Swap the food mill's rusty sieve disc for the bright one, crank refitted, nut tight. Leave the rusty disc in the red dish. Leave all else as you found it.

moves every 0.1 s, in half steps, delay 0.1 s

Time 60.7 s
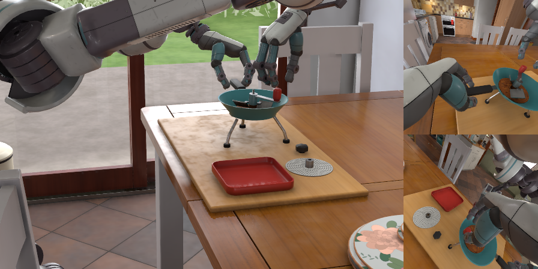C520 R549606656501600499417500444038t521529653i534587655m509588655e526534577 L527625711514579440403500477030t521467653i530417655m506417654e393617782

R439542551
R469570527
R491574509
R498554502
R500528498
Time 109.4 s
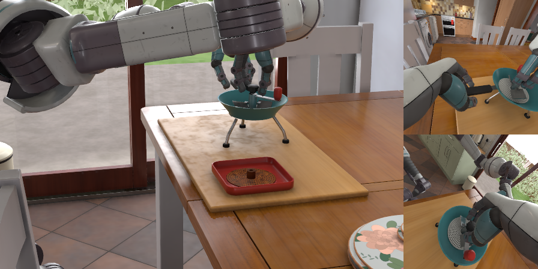C520 R536615666501600501425500566036t522530653i534586655m509586654e522550544 L527625711514579441403500477030t521467653i530417655m506417655e393617782

R501498506496380502500
R499498506496378500500
R499498506496378500500
R500500504496378500500
R500498504496378500500
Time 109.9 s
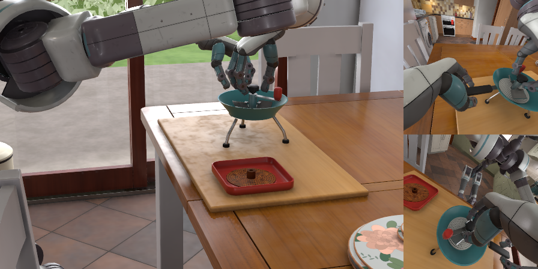C520 R536615667500600502405500468036t522530653i534586655m509586654e530548572 L527625711514579440403500477030t521467653i530417655m506417655e393617782

R498498504496376498500
R496498504496382498500
R496498502496420498500e495480530
hold
R500498498498492498500
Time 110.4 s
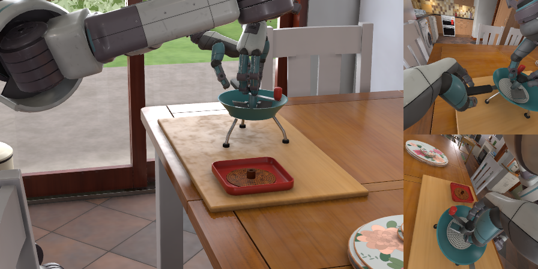C520 R536615668500600500465500406036t522530653i534586655m509586654e530544587 L527625711514579440403500478030t521467653i530417655m506417655e393617782

hold
R500500500500500500500
Rt500501500i500499500m500499500
R500502500t500504500i500495500m500496500
R502504500m500496500
Rt499504500i499495500m500495500
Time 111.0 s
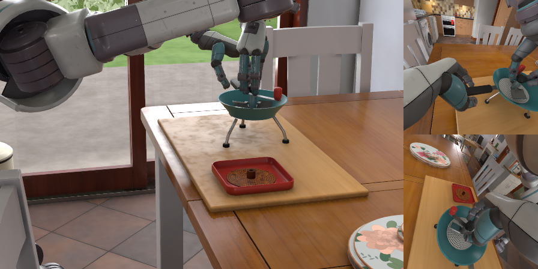C520 R536615667500600500466500406031t522532653i534583655m509584654e530543587 L527625711514579440403500477030t521467653i530417655m506417655e393617782

R500502500t499504500i499500500m500495500
R500502500500508500500m500501500
R500502500500520500500t500504500
R502502500500542500500t500503499i500497499m500497499
R502502498500564500500t501506498i500494499m500494499
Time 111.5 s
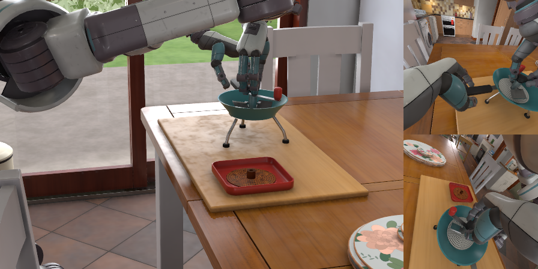C520 R536615667500600500457500410025t521537653i533583655m509583654e530543587 L527625711514579440403500477030t521467653i530417655m506417655e393617782

R502500498500592500500
R502500496502610500500t501506499
R502502496502620500500t501508499i499495499
R502502496502624502500t502509498m499496499
R500502496502624502500t502510497i499495498m499495498
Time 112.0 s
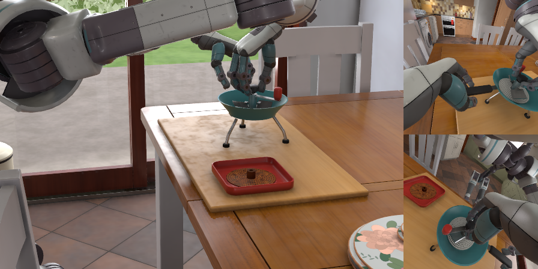C520 R536615667501600499403501475022t520537653i534580654m509580654e530544578 L527625711514579440403500477030t521467653i530417655m506417655e393617782

R501502494504624500500
R499502494504624498500t502512497i499493499m500494498e467516369
R498502496504622500500
R496502496504612500500
R496504496504600500500
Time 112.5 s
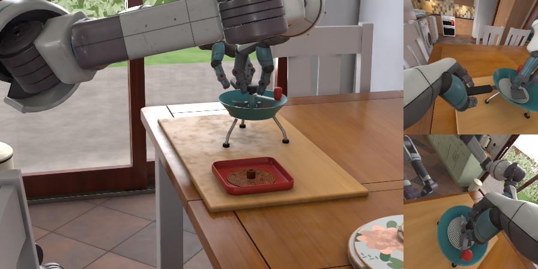C520 R536616666500600498432501573021t520538653i534579655m509579654e523547549 L527625711514579440403500477030t521467653i530417655m506417655e393617782

R496504498504590498500
R496502498504580498500
R496502498502570498500
R496504500502566498500
R496504500500566498500t504511497m500493498e477468482
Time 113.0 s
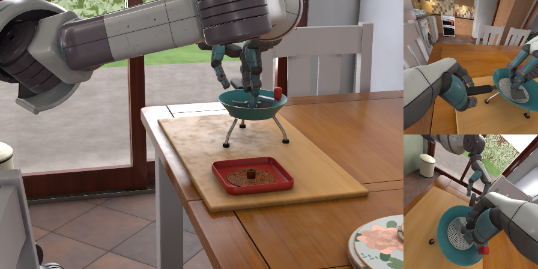C520 R535616666499600500498500600021t520538653i534579655m509580654e514543533 L527625711514579440403500477030t521467653i530417655m506417655e393617782

R496502500500564498500
R498502500500562498500
R498502500500562498500e491464511
R496502500500566498500e507496515
R496502502498572498500e524524522
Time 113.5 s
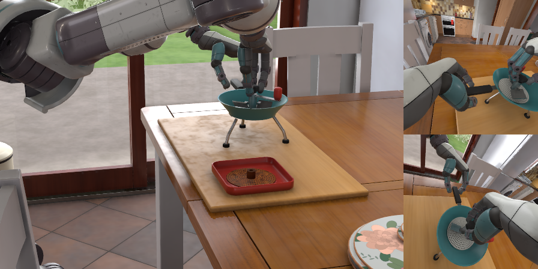C520 R535616666499600500551500586021t521537653i534579655m509579654e510534532 L527625711514579440403500478030t521467653i530417655m506417655e393617782

R498502502498576498500e535536533
R498502502500580498500e533514553
R498502502500588498500e529476579
R498500504498596498500
R498500504498604500500e523436630
